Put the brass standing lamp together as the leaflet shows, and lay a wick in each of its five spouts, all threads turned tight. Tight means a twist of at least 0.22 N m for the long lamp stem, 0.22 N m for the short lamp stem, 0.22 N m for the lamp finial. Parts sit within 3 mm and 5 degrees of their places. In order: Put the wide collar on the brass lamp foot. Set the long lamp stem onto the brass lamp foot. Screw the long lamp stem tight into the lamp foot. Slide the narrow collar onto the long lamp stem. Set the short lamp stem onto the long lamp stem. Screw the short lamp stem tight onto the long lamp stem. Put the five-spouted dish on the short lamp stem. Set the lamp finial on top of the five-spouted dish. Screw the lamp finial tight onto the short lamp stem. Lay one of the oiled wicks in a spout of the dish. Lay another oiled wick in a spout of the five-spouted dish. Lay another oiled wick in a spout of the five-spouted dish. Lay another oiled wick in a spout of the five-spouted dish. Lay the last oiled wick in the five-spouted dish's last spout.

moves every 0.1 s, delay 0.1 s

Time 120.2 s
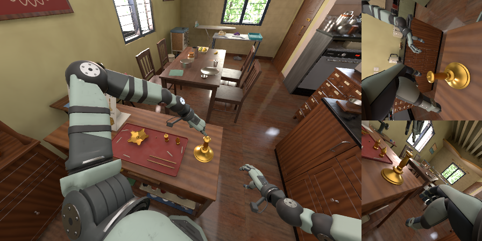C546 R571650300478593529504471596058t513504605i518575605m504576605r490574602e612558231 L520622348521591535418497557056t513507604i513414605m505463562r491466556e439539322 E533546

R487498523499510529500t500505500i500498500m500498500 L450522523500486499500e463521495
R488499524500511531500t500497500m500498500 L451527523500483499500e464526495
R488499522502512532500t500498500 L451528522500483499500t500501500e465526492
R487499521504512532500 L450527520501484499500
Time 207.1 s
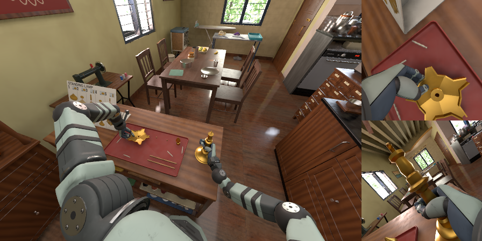C546 R528649349426500567567500574000t512540602i517543606m504537603r490538602e582615256 L419667373570572500572430500000t513463602i519452603m505454604r492466550e411569318 E533546

L499489499500500482500i498510496m498510494r500499498
L500483498500500487500
L500476497501500492500
L501472498501500496500
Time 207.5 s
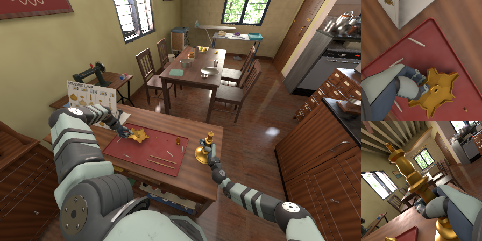C546 R528649348426500567567500574000t512540602i517543606m504537603r490538602e582615256 L419661373586552500552414500000t514465603i519453604m505455603r492465548e407572314 E533546

L501474497m499509496r500499499
L501483497
L501493497
hold
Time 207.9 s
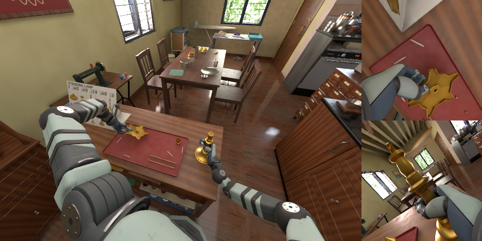C546 R528649349426500567567500574000t512540602i517543606m504537603r490538602e582615256 L419653373587550500550413500000t514465603i519453604m505455604r492464547e406569313 E533546

hold
hold
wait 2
L500497497
Lt500482492
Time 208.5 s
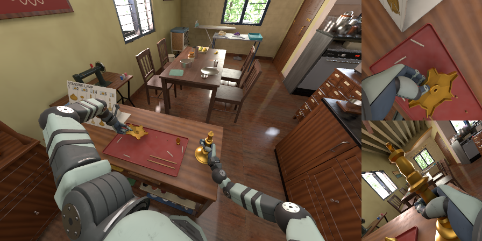C546 R528649349426500567567500574000t512540602i517543606m504537603r490538602e582615256 L419653373587550500550413500000t514465603i519453604m505455604r492464547e406569313 E533546

hold
L501498497
hold
L502492497500500499500
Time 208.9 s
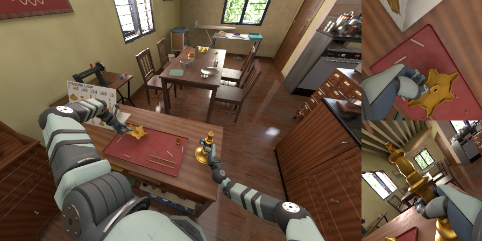C546 R528649349426500567567500574000t512540602i517543606m504537603r490538602e582615256 L419653373587550500550413500000t513464603i519453604m505455604r492464547e406569313 E533546

L504481497500501499500
L516474497501504498500
L533472497502508496500
L547472496502511495500t499483492
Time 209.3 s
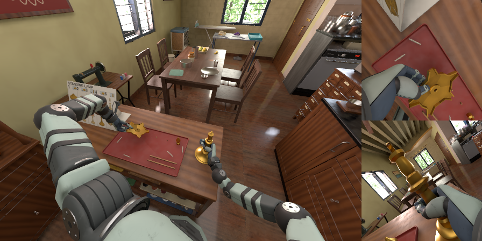C546 R528649349426500567567500574000t512540602i517543606m504537603r490538602e582615256 L426644373588548496547412496000t513464603i519453604m505455604r492464547e406565312 E533546

L552471496502512494500
L553471495502512493500
L553471492502512493500
L553471490501511493500
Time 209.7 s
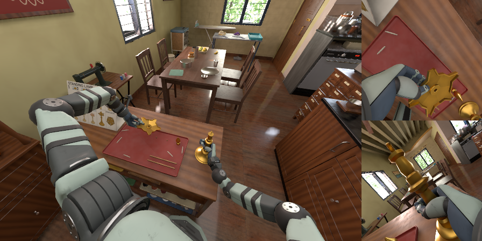C546 R528649349426500567567500574000t512540602i517543606m504537603r490538602e582615256 L448633371589541481538409486000t513464603i519453604m505455604r492464547e407560312 E533546

L553470489501510493500
L551470488501509493500
L550469487501508493500
L550468486500507493500
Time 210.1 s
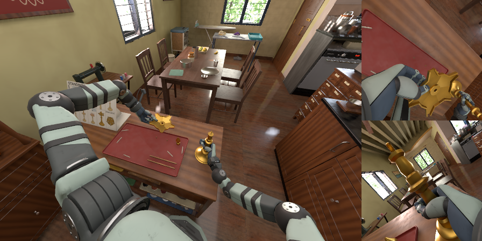C546 R527649349426500567567500574000t512540602i517543606m504537603r490538602e582615256 L470620366589533469527406480000t513464603i519453604m505455604r492464547e410555313 E533546

L550469485500506493500
L550470484500506493500
L551472483499505493500
L553476482499505493500
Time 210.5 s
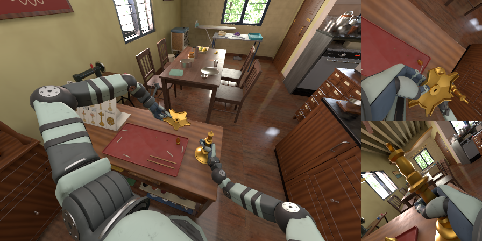C546 R527649349426500567567500574000t512540602i517543606m504537603r490538602e582615256 L489609360589525462518404479000t513464603i519453604m505455604r492464547e413553315 E533546

L554481481500505493500
L555489480500504493500
L555499479499504493500
L551507480499503493500
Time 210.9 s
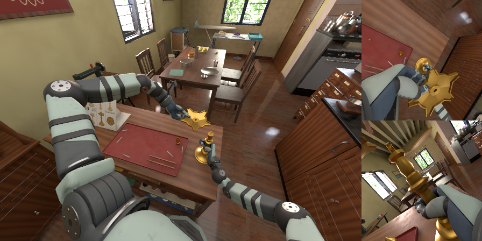C546 R527649349426500567567500574000t512540602i517543606m504537603r490538602e582615256 L515603351588515455506402479000t513465603i519453604m505455604r492464547e422551320 E533546

L544511483499503494500
L530515488
L514519493
L503516497500500499500
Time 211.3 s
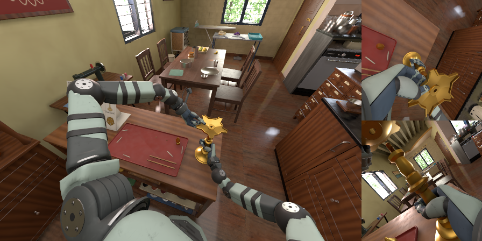C546 R527649349426500567567500574000t512540602i517543606m504537603r490538602e581615256 L528609346587511452501402480000t513465603i519453604m505455604r492464547e429553324 E533546

L499508499
Lt498484492
hold
hold
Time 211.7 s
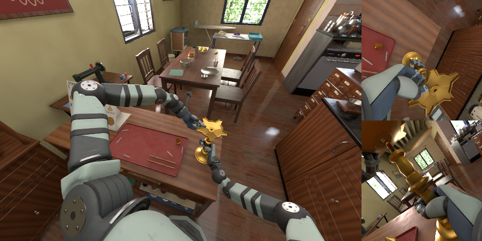C546 R527649348426500567567500574000t512540602i517543606m504537603r490538602e582615256 L528612346587510452500402480000t512465603i519453604m505455604r492464547e430555326 E533546

hold
hold
L499499500
hold
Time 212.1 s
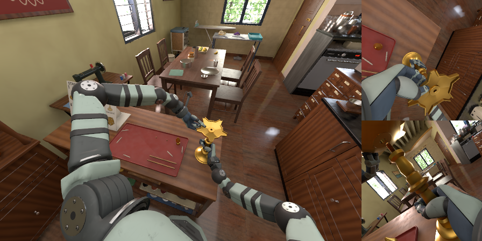C546 R527649349426500567567500574000t512540602i517543606m504537603r490538602e582615256 L528612346587510452500402480000t512465603i518454603m505455604r492464547e430555326 E533546

hold
hold
L502500498495498501500
L503501498491497502500
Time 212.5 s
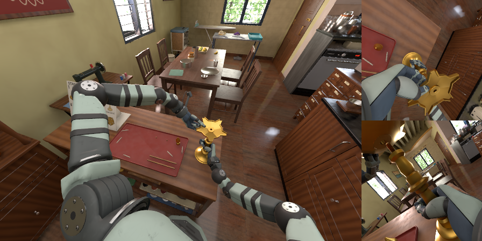C546 R527649349426500567567500574000t512540602i517543606m504537603r490538602e582615256 L528612346587510452501402481000t512465603i518454603m505455604r492464547e430555326 E533546

L503502498
L501504498
L500506498500500500500
L500509498
